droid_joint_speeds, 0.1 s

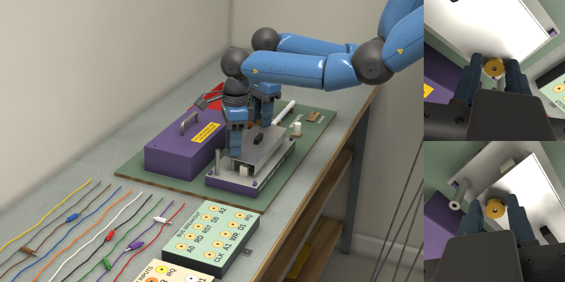R joints -2 10 94 0 -104 150, 497 -202 109, 0 0 -100, -53 85 0, 33. L joints -26 39 49 0 -88 -150, 591 -37 110, -1 0 -100, -7 100 1, 33. Torso joints 819. Base. Camera 788 1435 873, -9 -89 -45, -100 8 2

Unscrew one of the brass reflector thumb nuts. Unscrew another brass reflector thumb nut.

[0.00, 0.00, 0.00, 0.00, 0.00, 0.43, 0.65, 0.00, -0.15, 0.28, 0.00, -0.05, -0.47, 0.65, 0.000, 0.000, 0.000, 0.00]
